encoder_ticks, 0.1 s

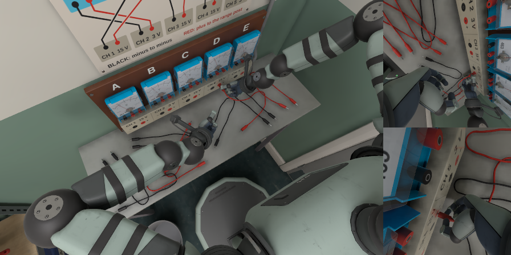R joints 106 30 31 104 9 15 93, 540 -122 57, 57 74 -36, 0 -44 -90, 0, tips 10 30 89, 15 48 92, 5 38 53, -9 36 47. L joints 94 46 65 135 21 29 93, 411 1 170, 48 -88 -6, -2 -7 100, 11, tips 14 -23 90, 15 -56 91, 5 -36 63, -9 -34 55. Torso joints 759. Base. Camera 195 201 762, 33 -18 -93, -49 -87 -1
3259,2389,2398,3237,2146,2216,3105,0,10,30,89,15,48,92,5,38,53,-9,36,47,3120,2572,2784,3582,2284,2377,3109,11,14,-23,90,15,-56,91,5,-36,63,-9,-34,55,759,0,0,2048

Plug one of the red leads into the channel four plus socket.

3241,2407,2406,3203,2100,2188,3089,0,17,47,80,20,30,80,5,38,53,-9,35,47,3118,2572,2784,3578,2282,2374,3107,11,14,-23,90,14,-56,91,5,-36,63,-9,-34,56,759,0,0,2048
